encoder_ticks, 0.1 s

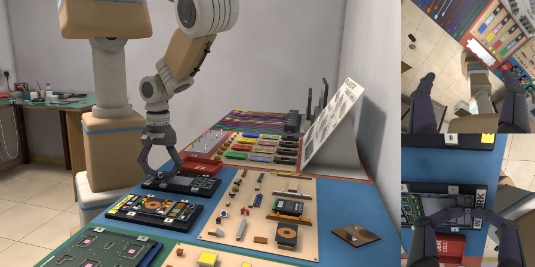R joints 24 53 -107 114 -20 -57 -19, 66 -289 816, 0 0 -100, -73 69 0, 13, tips 0 -16 130, 0 14 130. L joints 133 1 -116 81 -73 46 -103, 397 99 1287, 0 0 -100, 0 -100 0, 126, tips 0 75 146, 0 -74 147. Torso joints 687. Base. Camera -168 -1044 1145, 41 88 -26, 91 -42 0
2326,2648,833,3347,1822,1401,1826,13,0,-16,130,0,14,130,3565,2060,728,2972,1214,2575,875,126,0,75,146,0,-74,147,687,0,0,2048

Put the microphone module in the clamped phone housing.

2326,2648,834,3350,1819,1399,1828,15,0,-16,130,0,15,130,3565,2061,729,2972,1214,2575,875,126,0,75,146,0,-74,147,687,0,0,2048
